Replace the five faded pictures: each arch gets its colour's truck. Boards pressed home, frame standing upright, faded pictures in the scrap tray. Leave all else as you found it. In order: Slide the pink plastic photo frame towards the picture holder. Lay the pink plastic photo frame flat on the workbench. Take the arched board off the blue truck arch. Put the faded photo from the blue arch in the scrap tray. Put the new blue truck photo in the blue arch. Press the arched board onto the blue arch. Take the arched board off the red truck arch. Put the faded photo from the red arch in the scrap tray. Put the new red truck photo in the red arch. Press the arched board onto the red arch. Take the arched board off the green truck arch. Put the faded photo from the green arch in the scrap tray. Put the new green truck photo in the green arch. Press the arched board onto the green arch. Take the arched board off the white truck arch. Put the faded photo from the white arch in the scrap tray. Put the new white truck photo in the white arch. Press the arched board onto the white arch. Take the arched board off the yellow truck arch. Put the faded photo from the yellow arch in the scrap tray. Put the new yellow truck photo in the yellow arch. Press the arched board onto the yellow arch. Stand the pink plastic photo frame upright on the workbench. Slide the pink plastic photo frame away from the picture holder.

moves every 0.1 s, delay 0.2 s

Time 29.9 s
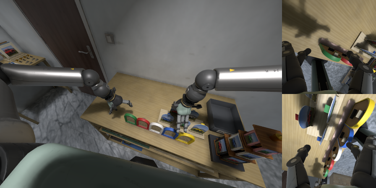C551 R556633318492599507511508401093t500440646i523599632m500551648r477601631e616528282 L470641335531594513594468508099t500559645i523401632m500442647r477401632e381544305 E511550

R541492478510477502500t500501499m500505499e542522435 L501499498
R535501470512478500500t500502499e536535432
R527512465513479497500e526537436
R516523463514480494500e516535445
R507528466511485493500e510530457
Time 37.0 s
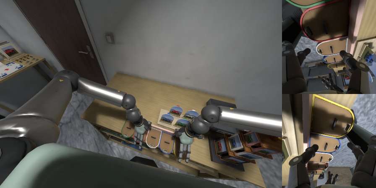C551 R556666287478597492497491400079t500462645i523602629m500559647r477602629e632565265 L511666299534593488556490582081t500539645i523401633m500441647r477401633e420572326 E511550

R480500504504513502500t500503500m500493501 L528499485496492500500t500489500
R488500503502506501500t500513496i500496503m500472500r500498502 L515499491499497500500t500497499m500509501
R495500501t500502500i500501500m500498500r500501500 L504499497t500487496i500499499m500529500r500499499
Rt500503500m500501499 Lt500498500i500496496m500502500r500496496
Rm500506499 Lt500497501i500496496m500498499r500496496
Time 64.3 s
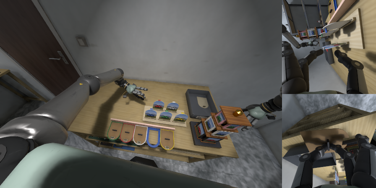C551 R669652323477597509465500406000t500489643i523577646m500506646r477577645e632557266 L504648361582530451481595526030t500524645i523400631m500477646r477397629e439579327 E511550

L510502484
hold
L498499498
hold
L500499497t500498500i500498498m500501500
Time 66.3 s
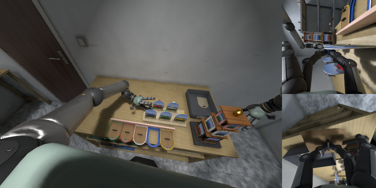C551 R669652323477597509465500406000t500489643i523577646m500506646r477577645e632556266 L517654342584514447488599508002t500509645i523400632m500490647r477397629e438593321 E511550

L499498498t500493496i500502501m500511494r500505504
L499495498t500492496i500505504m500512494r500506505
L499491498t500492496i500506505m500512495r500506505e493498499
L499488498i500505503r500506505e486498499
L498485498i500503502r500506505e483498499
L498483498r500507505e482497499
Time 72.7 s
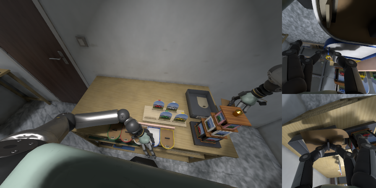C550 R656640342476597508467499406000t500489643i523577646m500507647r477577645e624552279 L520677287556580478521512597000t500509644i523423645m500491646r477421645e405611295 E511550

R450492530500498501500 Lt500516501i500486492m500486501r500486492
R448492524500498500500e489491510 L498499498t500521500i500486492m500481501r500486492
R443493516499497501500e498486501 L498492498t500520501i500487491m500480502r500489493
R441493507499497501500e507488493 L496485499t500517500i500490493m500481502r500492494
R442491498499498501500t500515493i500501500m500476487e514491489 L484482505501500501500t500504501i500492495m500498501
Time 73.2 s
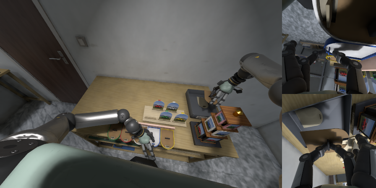C551 R630636360475597505471497404000t500489643i523577646m500507647r477577645e611550291 L519677287556580478521512597025t500522644i523410638m500479645r477407638e405611295 E511550

R442491491499498501500e514489487 L469483509502499503500t500496500i500495497m500506500r500495495
R441492483499498501500t500514493m500477487e514492486 L455488513504499504500t500493500i500495496r500495496
R442493477499498501500t500515493m500476487e514496486 L447494516504499505500t500494500m500506500
R447494473499497501500 L446497517504499506500i500496496
R448495468499497501500t500514493i500499500m500477487 L445497517505499507500i500496496r500496496
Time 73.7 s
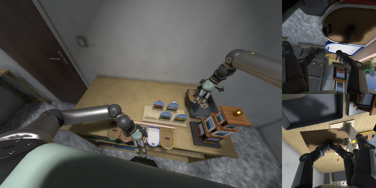C551 R598632357473596502475495403000t500489643i523578645m500507647r477577645e619543284 L504670292552583482519509598035t500527645i523401632m500475646r477401633e395603296 E511550

R451496464499498501500t500516492m500474485 L445497517505499507500r500497497
R453496462499498502500t500514493m500476486 L445497516504499506500
R454497460498497502500t500518491i500501500m500471483 L445497516505498506500r500496497
R455499459498497501500t500514493i500500499m500476486r500499500 L447497516505498506500
R456501459499498501500e501502499 L456498514503499504500r500497498
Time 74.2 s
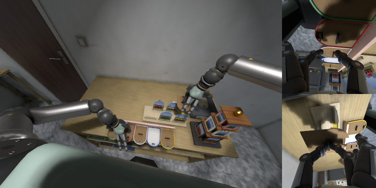C550 R571630339472596500479493403000t500489643i523577646m500507647r477577645e626544276 L474668302542590491516503599030t500525645i523401632m500477647r477400631e377587289 E511550

R457503458499498501500m500477487 L465498512
R458507459499497501500i500501500m500476486r500501500 L480499506500500501500
R459512461498497502500t500513494m500478488 L495499501500500501500r500501501
R459520463
R461528466499498501500
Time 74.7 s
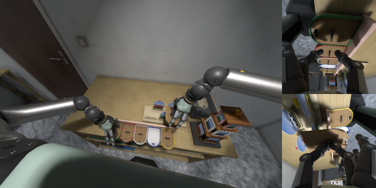C550 R548633317471596496483491402000t500489643i523577645m500507647r477577645e627547277 L456668308538592494515500599030t500525645i523401632m500477647r477398629e367575281 E511550

R464536471499497501500
R468542475499497501500t500514493m500476486
R472548481
R477550485t500518491m500471483
R485545490t500521489m500467479
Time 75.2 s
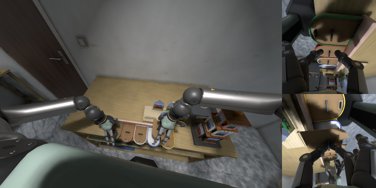C550 R528651302470595493487489401000t500489643i523577645m500507647r477578645e618559285 L457668308537593495515500599030t500525645i523401632m500477647r477398629e368575281 E511550

R493535494t500523486m500463474
R497520497t500526484m500460470
Rt500528482m500457465
Rt500526484m500459468
R501499499t500520488i500497501m500465476r500497501 L500500499
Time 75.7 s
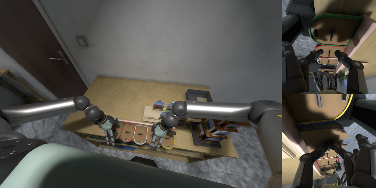C550 R522670298470595493487489401000t500490643i523577645m500507647r477578645e611574288 L457668308537593495515500599030t500525645i523401632m500477647r477398629e368575281 E511550

Rt500515493i500495502m500473484r500496502
Rt500511495i500497501m500478488r500497501
R502499499i500500501r500499500 L501499498
R503499499i500502499r500502499
R503499499 L501500498
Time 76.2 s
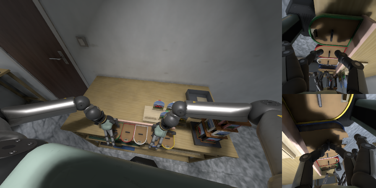C550 R522670298470595493487489401000t500490643i523574646m500507647r477574647e611574288 L456668308537593495515500599030t500525645i523401632m500477647r477398629e368575281 E511550

hold
Rt500512494i500502499r500502499
L501499499
R501500500
R501505502497499500500
R501510503494498500500
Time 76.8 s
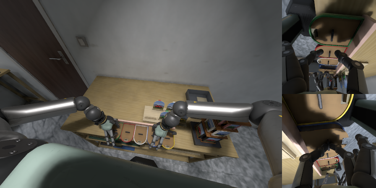C550 R522670299470595493487489401000t500489643i523577645m500507647r477577645e611574287 L457668308537593495515500599030t500525645i523401632m500477647r477398629e368575281 E511550

R501511503
R501509501
R502506500500500500500
R504502501
R504501502
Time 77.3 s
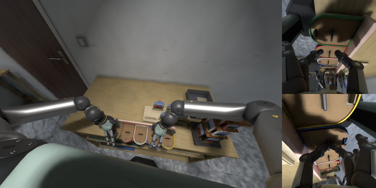C551 R523675300470594487489483402000t500489643i523577645m500507647r477578645e609576288 L457668307537593495515500599030t500525645i523401632m500477647r477398629e368575281 E511550

R504500502501500499500
R502501501502500497500
R500503499503500496500
R499503498503500495500
R498503498502500496500
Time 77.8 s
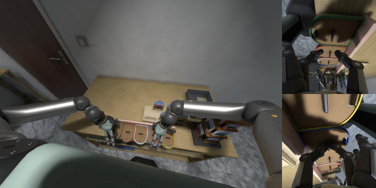C550 R524676301473595489489485402000t500489643i523577645m500507647r477578645e608576289 L457668308537593495515500599030t500525645i523401632m500477647r477398629e368575281 E511550

R498503498
R499505497500500499500t500514494m500475486
R499507497t500517492i500501500m500470482
R499509497t500519490m500466478
R499509497t500522488m500462472
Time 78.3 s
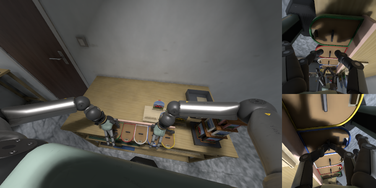C550 R523677301478597491488488401000t500490643i523577645m500507647r477578645e605577291 L457668308537593495515500599030t500525645i523401632m500477647r477398629e368575281 E511550

Rt500524486m500459468
Rt500527484m500456464
hold
Rt500522488m500462473
R499504497t500509496m500484492 L501498500
R499499497t500499500m500500501 L501497499501500501500
R499498497m500501500 L501497499
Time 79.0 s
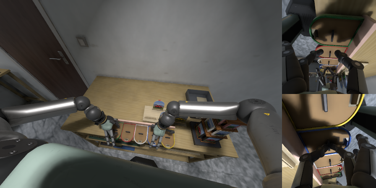C550 R523677301478597491488488401000t500491642i523578645m500507646r477578645e605577292 L457668308537593495515500599030t500525645i523401632m500477647r477398629e368575282 E511550

Rt500499500
Rm500500499
R500498498t500498499m500502499 L500499498
R500492498t500493500i500507497m500508499r500507497
R499485499t500486501i500514492m500513500r500514492
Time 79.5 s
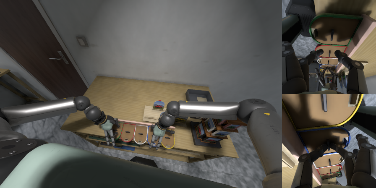C550 R523677300478597491488488401004t500488643i523578645m500509647r477578645e605577291 L457667308537593495515499599030t500525645i523401632m500477647r477398629e368575281 E511550

R488483501501500500500t500485502i500514492r500514492e492490509
R474484503t500491502i500513491r500513491e480494515
R460489505502500501500t500497501i500513491r500511492e468500518
R452494506503501501500t500501501i500510492r500509494e460503519
R448497506503501501500t500503500
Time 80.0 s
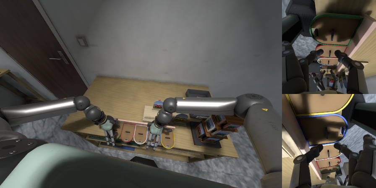C550 R515669302477597492488489401030t500474644i523594636m500521647r477593636e601574295 L457667307537593495515499599030t500525645i523401632m500477647r477398629e367575281 E511550

R449497506503501501500t500502500i500503497r500504497
R450496506503501501500r500502498
R451496506503500501500
R457497505503500501500r500503497
R467497504
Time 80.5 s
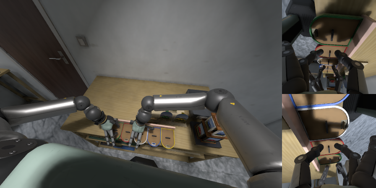C550 R487667305475597497487493401029t500476645i523602629m500522647r477600631e578576303 L457667307537593495515499599030t500525645i523401632m500477647r477398629e368575281 E511550

R481498502
hold
hold
R502499499
R501500499t500501500m500499500r500502498 L501500499
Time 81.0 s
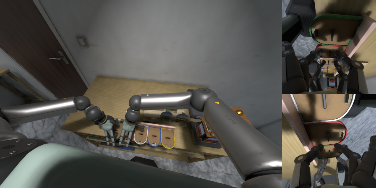C550 R475667307475597499487495401029t500476645i523602629m500522647r477600631e564577305 L457667307537593495515499599030t500525645i523401632m500477647r477398629e368575281 E511550

R500508499t500504500m500495500 L501507499
R500517499 L501515498
R501519499t500504500m500495500 L502517498
R502517498t500504500m500496500 L503516499500500499500
R502513498t500502500m500496499 L502514499
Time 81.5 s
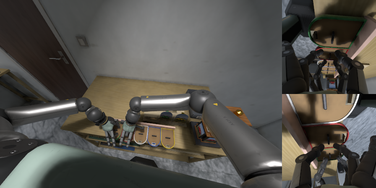C550 R475672307475597499487495401022t500479645i523602629m500518647r477600632e563579304 L457671307537593495515499599030t500525645i523401632m500477647r477398629e369577281 E511550

R501509499t500509497i500498502m500485494r500501499 L501513498
R500505499t500502500i500501500m500499500r500503497 L501509498
Rt500503499i500500501m500495498r500503498 L501508499
R501502498t500506498i500495505m500492497r500499500
Rt500507498m500490496r500495504 Lt500499500i500497497m500503500
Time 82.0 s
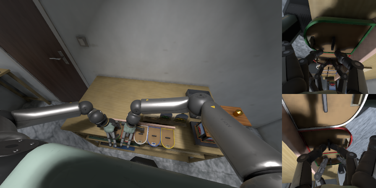C550 R475677308475597499486496401010t500484644i523602629m500511645r477599632e563582304 L458677308538593496515499599030t500524644i523401632m500477646r477398629e370580282 E511550

Rt500506498i500492507m500492497r500494505 Lt500495499i500499499m500509498r500502502
Rt500503500i500493505m500495499r500494505 Lt500491498i500502502m500517496r500505504
Rt500503500m500494498r500493505 Lt500486496i500505504m500524492r500508507
Rt500512496i500499501m500480490r500498502 L500507496t500489497i500506504m500517494
R501500499t500521489i500497502m500466477r500498501 Lt500506503i500496496m500488504r500496496
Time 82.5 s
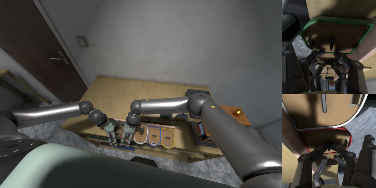C550 R475677308475597499487496401003t500488642i523593637m500508644r477594637e562582304 L458677309538592497514498599017t500520643i523403634m500485644r477401632e370580282 E511550

Rt500525485i500496503m500461470r500497502 Lt500509504i500493494
Rt500525485i500497502m500460470r500496503 Lt500510504i500491493
Ri500497502r500495503 Lt500509504m500491503r500496497
Rt500520489i500499501m500467478 Lt500509504m500491503
Rt500515493i500498501m500474485r500497502 L501500500500500500500m500491503
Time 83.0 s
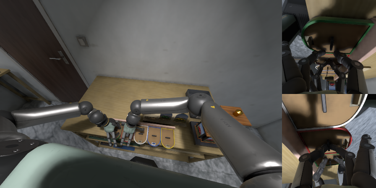C550 R475677308475597499487496401000t500490642i523589640m500506644r477589640e563582304 L458677309538592497514497599021t500522643i523398630m500483645r477399630e370580282 E511550

Rt500509496m500482491r500496502 L501500500t500509504m500490503
Ri500501499 Lt500508502m500491502
Ri500499500r500500499
Rt500510496i500498501r500499500 Lt500505500m500493501
Rt500511496i500497502m500481490r500498501 Lt500504500
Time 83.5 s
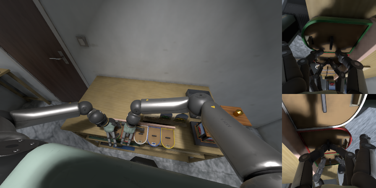C550 R475677307475597499487495401000t500489642i523586642m500507644r477582644e563582303 L458677309538592498514497599032t500527646i523397629m500477647r477397629e370580281 E511550

R501499500t500515493i500497502m500475485r500496502 Lt500502500
R501497500t500518491i500498501m500471481
R501495500t500521488i500500499m500467477 Lt500501500
R501493500t500523486i500501499m500464473r500498501 Lt500501500
R501491499t500526484i500499500m500461469 Lt500499500m500495502
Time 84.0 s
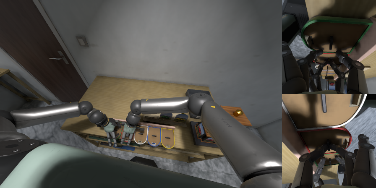C550 R475677307475597499487495401000t500489643i523582644m500507644r477580644e563582303 L458677308538592497514497599034t500528646i523397629m500476646r477397629e370580281 E511550

R501492499t500521489i500495502m500467477r500497501
R500491499t500515493i500493503m500474484r500496502 Lt500498500
R500490499t500509496i500493503m500481490
R500492499r500498501 Lt500498499m500496502
R501496499i500499500m500482490r500500499 Lt500497499
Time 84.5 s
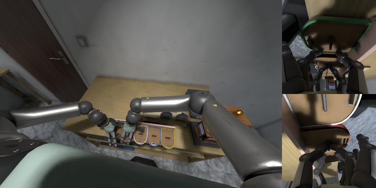C550 R475672307475597499487495401000t500490643i523578645m500507644r477576646e563580304 L458677308538592497514497599034t500527646i523397629m500476646r477397629e370580281 E511550

hold
Lt500499500
hold
R505495497i500501500r500502500 L500494498
R513488493 L500483498m500496502
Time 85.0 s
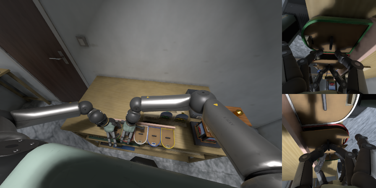C550 R475671307475597499487495401000t500489643i523576645m500507644r477576646e563579304 L458677308538592497514498599031t500525645i523397629m500477647r477397629e370580281 E511550

R525487487501500500500 L505481496500500501500m500501500
R537490481502500499500 L510488491499500502500m500503499
R545494479 L517494485498501502500m500504498
R546495478501500500500 L520495482497501503500
R545495477501500500500 L522495480496501504500
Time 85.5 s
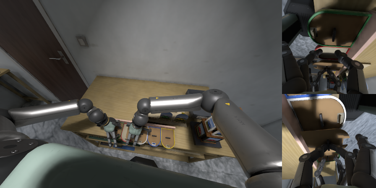C550 R488666301476597501487497401000t500489643i523577645m500507644r477578646e574577304 L461671306536593496515499599033t500525645i523397629m500475648r477397629e370579282 E511550

R545494478i500501500 L522495479496502505500
R544494478501501499500e541492484 L520496481497501504500
R545494477502501499500e543491481 L517497484497501503500
R540495480e539493479 L510498489
R533496484e532494480
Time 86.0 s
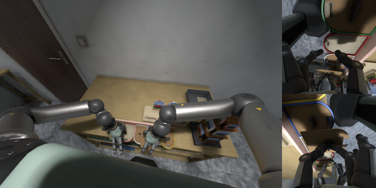C550 R512663290476597503485500401000t500489643i523578645m500507644r477578646e597575296 L471669295530595489516506598030t500525645i523397629m500477646r477397629e378588290 E511550

R521498489 L501499499
R508499495
hold
hold
hold
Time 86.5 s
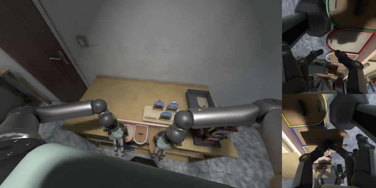C550 R524662284476597504486501401000t500489643i523578645m500507644r477578646e611572288 L473668294529595488517508598030t500525645i523397629m500477646r477397629e381590292 E511550

hold
L500507498t500497500m500502500
L500515499t500494500m500505500
L501516499
L500514499t500494500m500505500
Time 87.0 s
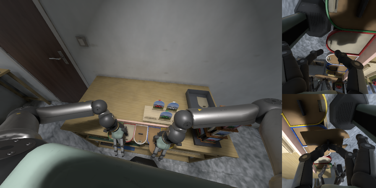C550 R524662284476597504486501401000t500489643i523578645m500507644r477578646e611572288 L473671294529595487517508598029t500524645i523397629m500478646r477397629e381590292 E511550

L500511499500499500500t500494500m500505500
L501507499t500495500m500505500
L501503499t500494500m500505500
Lt500495500m500499500
Lt500495500m500499500
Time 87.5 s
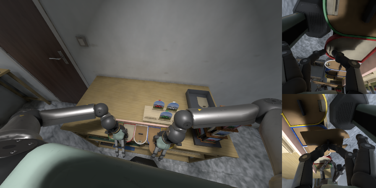C550 R524662284477597504486501401000t500489643i523578645m500507644r477578646e611572288 L473677294529595487516508598014t500516645i523397629m500484647r477397629e381593290 E511550

Lt500495500
L500500499t500495500
Lt500494500
Lt500495498m500509497r500501501
L500499498t500489494i500503503m500519492r500504503
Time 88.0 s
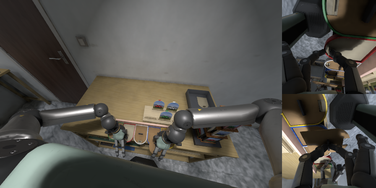C550 R524662284476597504486501401000t500489643i523578645m500507644r477578646e611572288 L473677294529595488516508598009t500510645i523397629m500484647r477397629e381593290 E511550

L500496498t500483489i500506505m500530485r500507506
L500492499t500482489i500508506m500532483
L500487500t500483490i500507505r500506505
L501484499i500506505m500525486r500506505
L501484499i500507504m500525487r500507505
